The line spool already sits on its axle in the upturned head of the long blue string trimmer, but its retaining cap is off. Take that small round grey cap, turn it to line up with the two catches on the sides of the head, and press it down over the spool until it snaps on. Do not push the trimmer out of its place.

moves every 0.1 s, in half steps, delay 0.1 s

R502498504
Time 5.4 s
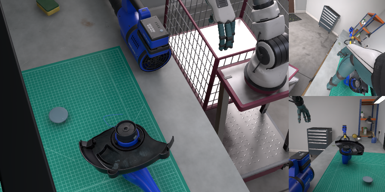C554 R569736486500600500537500407096t515488623i521606624m504606625r487607622e599722587

hold
Ri501500500r500489501
R501496503i502500500m501500500r500458494
Rm502500500r502437467
Rm502500500r503452448
Ri501500500r502481459
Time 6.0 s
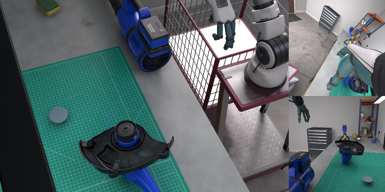C554 R569736486500600500537500407096t515488623i523606624m506606625r489542589e599722586

Rr501497481
Rr500499493
Rr500500495
hold
R502494504500504500500
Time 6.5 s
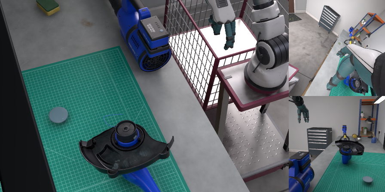C554 R569736486500600500537500407096t515488623i524605624m506606625r490540567e599722586

R502490501501510503500
R503484499502516504500
R503480495501520506500
R501476491503526507500
R501472488503534507500
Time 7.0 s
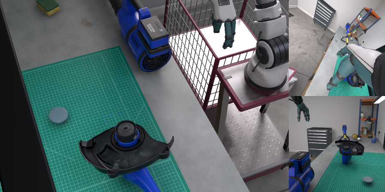C554 R569733485497600502522503403096t515488623i524605624m506606625r490540566e606717585

R499470483502538508500e567462472
R496470478502542508500e575458463
R493474471503546509500e575458452
R487478465503548509500e572458442
R479482460501550510500e569460433
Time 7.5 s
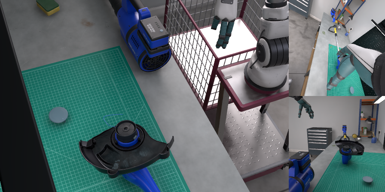C554 R567726478492599507483506402096t515488623i524605624m506606625r490540566e624707574

R471490454501550510500e561464423
R461498450499552509500e553466413
R449506447499552509500e543470403
R438516449497550508500e530476400
R428528450497550508500e515482397
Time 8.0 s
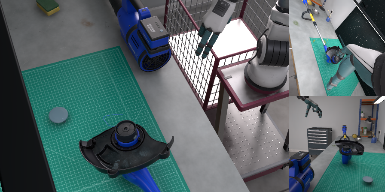C554 R555727464489599511442503419096t515488623i524605624m506606625r490540566e637699551

R417540455496550507500e501486397
R410548462494546506500e486492402
R405556470493544503500e473498407
R402562478492540502500
R401570487492538502500
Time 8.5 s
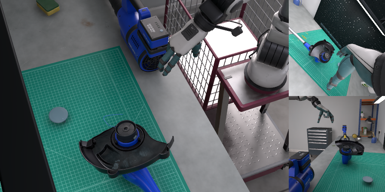C554 R531741454492599511414498449096t515488623i524605624m506606625r490540566e632697525

R402574495492536502500e446512433
R407572503490534501500e440514446
R412568513491530499500e439516457
R422568516491526499500e442518464
R430562518491522499500e447516472
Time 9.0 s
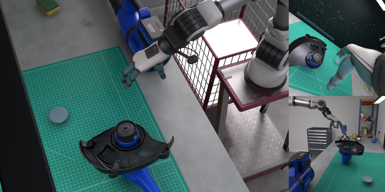C554 R507760454496600506403497476096t515488623i524605624m506606625r490540566e617701511

R443552520491520499500e454516479
R455542518491516499500e462514485
R466534516494512498500e469512489
R478522512496508499500e478508493
R489510509e486506496
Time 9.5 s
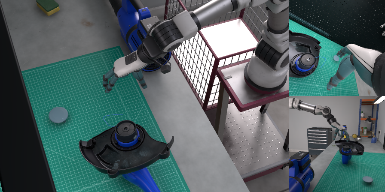C554 R496772457498600500401498489096t515488623i524605624m506606625r490540566e608704508

R498500506
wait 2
R501496503
hold
R502494504
R503494507
R501494506
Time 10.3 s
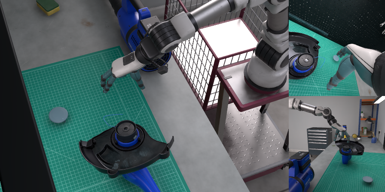C554 R496772457497600500401497490096t515488623i524605624m506606625r490540566e608704508

hold
hold
hold
R492502504t500511501i500492501m500488500
R478510507
R459522511t500507501i500494501m500495500
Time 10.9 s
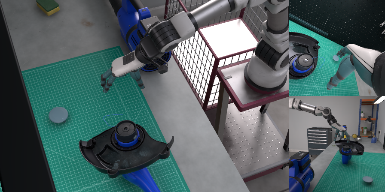C554 R494773458497600500401497490090t515494624i524600625m506599625r490540566e606705507

R441530513i500499500m500499500
R421540517t500507501i500496501m500496500r500500499
R407548520t500502500i500497500m500498500r500501500
R403552520t500508501i500496501m500496500r500500499
R403552520t500498499i500500499m500501500r500500501
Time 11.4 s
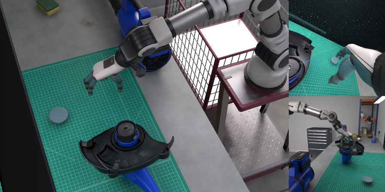C554 R478782461498600500401498490077t515502625i524594626m506594625r490540566e593711504

R403552520t500505500i500499500m500497500r500500499
R405554521t500496499i500501499m500502500r500500501
R407558520
R410564520m500502500
R422568516499502502500e424580502
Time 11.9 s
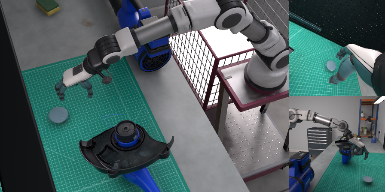C554 R453796465498600500401498490077t515502625i524594625m506594625r490540566e571727501

R433572513
R451568513
R467562509
R480552508
R489544505
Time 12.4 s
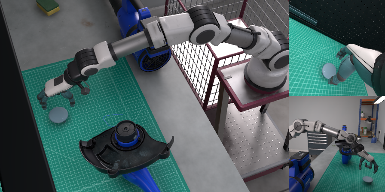C554 R436816468498600500400498490079t515500624i524594625m506594625r490540566e554746501

R496530502
R501520503
hold
hold
R502496501
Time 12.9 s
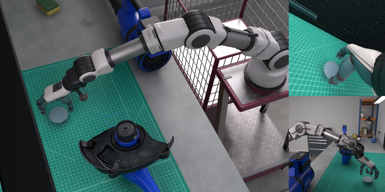C554 R435823468497600500400497491079t515500624i524594625m506594625r490540566e553748501

hold
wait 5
R502502504
R502508504
R502514504
R502518504
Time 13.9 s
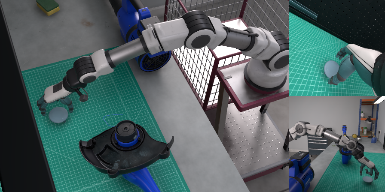C554 R435824468497600500400497490079t515500624i524594625m506594625r490540566e553749501

R502518504
R502516501
R502510501
R501508503
hold
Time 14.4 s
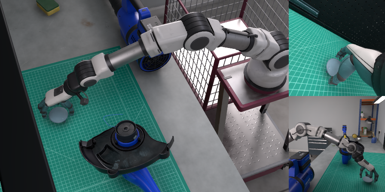C554 R435829468497600500400497490079t515500624i524594625m506594625r490540566e552750500

hold
hold
Rt500505500i500494500m500495500
hold
Rt500505500i500494500m500495500
Rt500505500i500496500m500495500
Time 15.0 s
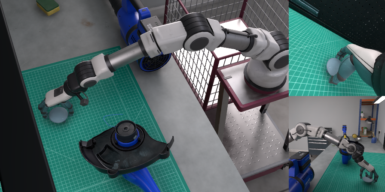C554 R435830468497600500400497490070t515504624i524589625m506590625r490540566e552750500

Rm500498500r500500499
Rt500508500i500496500m500497499r500500497
Rt500510500i500495500
Rt500511500i500493500m500495499r500500497
Rt501510500m500495500r500500497
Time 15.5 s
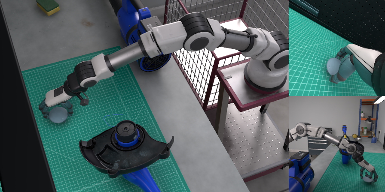C554 R435830468497600500400497490065t515507624i524587625m506587625r490540564e552750500

Ri499493500r500500497
Rr500500497
hold
R503488502r500501497
R503480502
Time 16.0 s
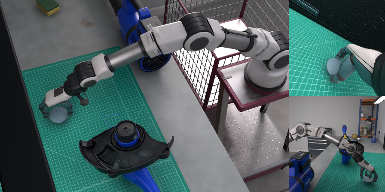C554 R435830468497600500400497490063t515507624i524586625m506586625r490540559e552750500

R504466501500498500500
R508454498i500495500r500501498
R516438494500500500500
R525430488
R535420483498500499500
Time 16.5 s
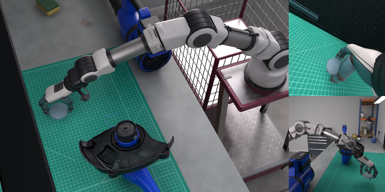C554 R438819467497600500401497490063t515507624i524586625m506586625r490542556e556744500

R545414479498500496500t501509500i499495500m500497500r500501500
R555410472496500495500
R559412469494502494500
R558414471493502493500
R559414469493500493500
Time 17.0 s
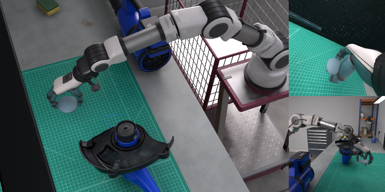C554 R450798460501600496400500491063t515507624i524586625m506586625r490543556e568731500

R559416469493500493500
R564418466491500492500
R569426462491502492500
R574438460493502493500e543466504
R582456456493500493500
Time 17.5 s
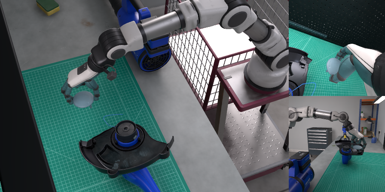C554 R467778450507599489401506491064t515507624i523586625m506586625r490543556e579720500

R588470455494500494500
R583490454496500495500
R580500455
R567510465498500499500
R555514472
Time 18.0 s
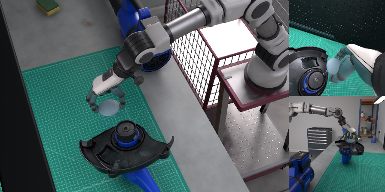C554 R488775438511598486401509491064t515507624i523586625m506586625r490543556e593712500

R540520479
R530522484
R517518492
R511512498
R504506501t500510500i500494500
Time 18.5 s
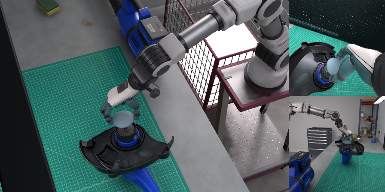C554 R496780433511598486401510491064t515507624i523586625m506586625r490543556e597711498

hold
hold
hold
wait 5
R502500504498498499500
R504504505
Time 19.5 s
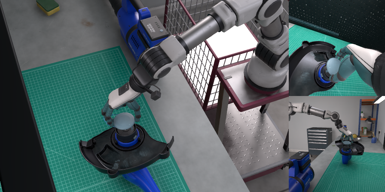C554 R496781432511598485401510491063t515507624i524586625m506586625r490543556e597711498

R504506505496498499500
R503504502
R502506501
R503508499
R503508502
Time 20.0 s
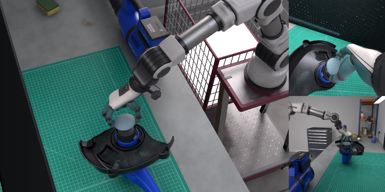C554 R497784432512598484401510490064t515507625i524586625m506586625r490543556e596711499

R503506502i499494500
R503508502
R503510499
R502510501
R504510501
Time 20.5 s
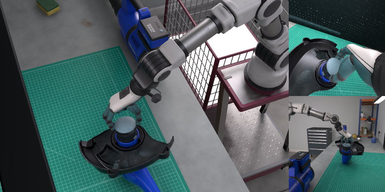C554 R497787432512598484401510489064t515507625i524586625m506586625r490543556e596711498

R503508502
R503506502
R501504503
hold
R502498501
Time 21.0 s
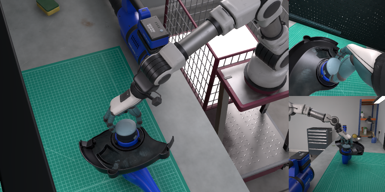C554 R498789432512598484401510489064t515507625i524586625m506586625r490543556e596712498

hold
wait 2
Rt501505500i500497500m500498500
Rt501500500i500499500m500499500
Rt500498500i500502500m500502500
Rt500496500i500504500m500505500
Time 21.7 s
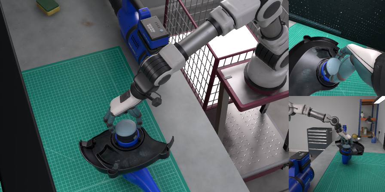C554 R498790431512598484401510490066t515505624i524587625m506587626r490543556e596712498

Rt500495500i500506500m500506500r500499502
Rr500498506
Rt500498500i500502500r500497507
Rr500499506
Rr500500504
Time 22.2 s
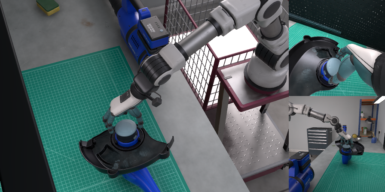C554 R498790431512598484401510490077t515500624i524593625m506593626r490540562e596712498

R501492506
R499488504t500501500r500500502
R499486504501498498500
R498484503502498497500
R498480503502500497500
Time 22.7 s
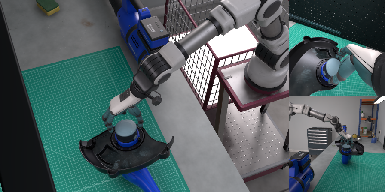C554 R497788432512598484401511489077t515501624i524593625m506593626r490541566e596712498

R501482503
R502490504501500498500
hold
hold
R501496503
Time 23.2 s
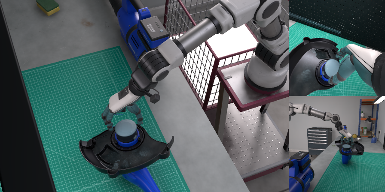C554 R497786432514598486401513489077t515501624i524593625m506593626r490541566e595712498

Rt500511500i500488500m500488500
Rt500512500
Rt500511500i500488500m500488500
Rt500509500i500495500
Rt500502500i500495500m500495500
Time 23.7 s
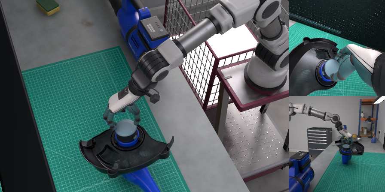C554 R497786432514598486401513489049t515515625i524579625m506579626r490541566e595712498

Rt500502500
Rt500502500
Rt500511498i499495499m500494498r500500498
R502498501t500503500i500498500m500498500r500499500
R502502501t500498500i500501500m500501500
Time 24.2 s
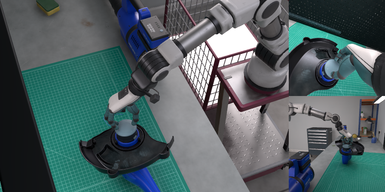C554 R497786432514598486401513489035t515522624i523573625m506573625r490540565e595712498

R502506501r500500501
R503508502
R503506502
R503508502m500501501
R504510501
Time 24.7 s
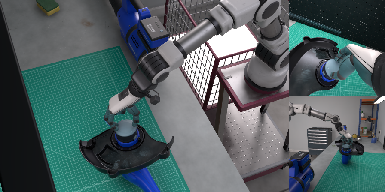C554 R497787432513598485401512489042t515518624i524575625m506575624r490540566e595712497

R504512501m501502501
hold
hold
R504510501m500502502
R504504501t500501501
R503498502i500501501m500503502
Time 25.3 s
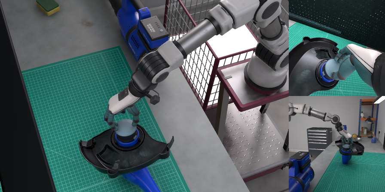C554 R497787432513598485401512489042t515517624i524575625m506575625r490540566e595712497

R502492504
R501490506
R501490506t500500499i500499499
Rm500499499
hold
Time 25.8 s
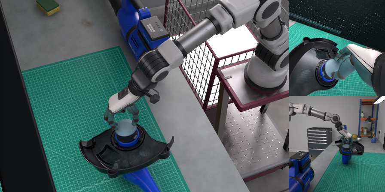C554 R497786432514598486401513489042t515518624i524575625m506577626r490540566e595712498

Rm500499499
Rt500488500i500512500m500511500
Rt500482500i500517500m500517500
Ri500514500
hold
hold
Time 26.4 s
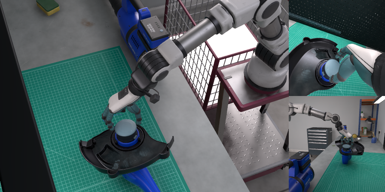C554 R497786432514598486401513489075t515502624i524592625m506592625r490540566e595712498

hold
R502500501
R502504501
R503510502
R503512502
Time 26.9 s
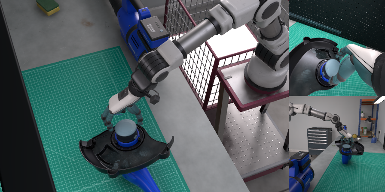C554 R497787432514598486401513489077t515500624i524592625m506593625r490540566e595712497

R504512501
R504510501
R502504501
hold
hold
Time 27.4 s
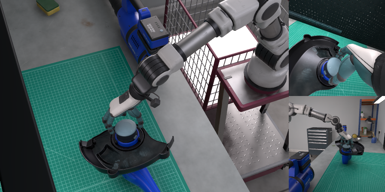C554 R498790431514598486401513489077t515500624i524592625m506593625r490540566e595712497

R502496504
hold
Rt500507500i500494500m500495500
hold
Rt500506500i500494500m500495500
Ri500499500m500499500
Rt500507501i500497501m500498500r500500498
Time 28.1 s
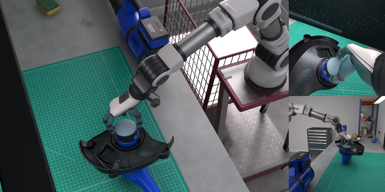C554 R498790431514598486401513489067t515506624i524587625m506588625r490540566e595712497

Rt501508501r500500497
Rt501508500i500495500m500497500r500500497
R501494503r500500497
R499492504r500500497
Ri499496500r500500497
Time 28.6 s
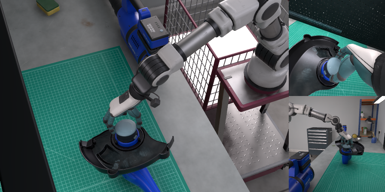C554 R498790431514598486401513489065t515507624i524587625m506587625r490540561e595712497

R501490503t500508500r500500497
R501492503
hold
Rr500501499
hold
Rt500504500i500498500m500499500
Rt500501500i500501500m500500501r500499501
Rt500498500i500502500m500502500
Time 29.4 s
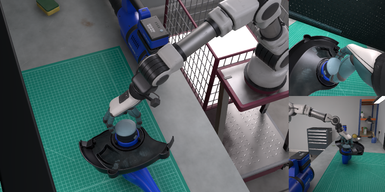C554 R498790431514598486401513489066t515506624i524587626m506588626r490541558e595712497

Rt500496500i500504500m500504500
Rt500492500i500507500m500507499r500500502
Rt500494500r500500504
Rr500500505
Rr500500504
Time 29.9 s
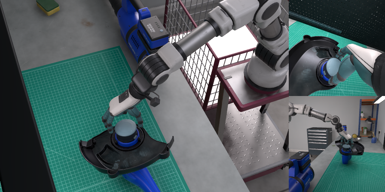C554 R497789431514598486401513489081t515498624i524595626m506595625r490540562e595712497

R501492503r500500503
R499486504
R498474506
R497462508
R497448512
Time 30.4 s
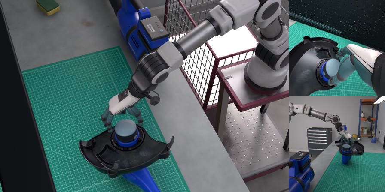C554 R497786432514598486401513489082t515498624i524595626m506595625r490540566e595712498

R499436516
R509426526
R528422538
R543430548e541470544
R552448551
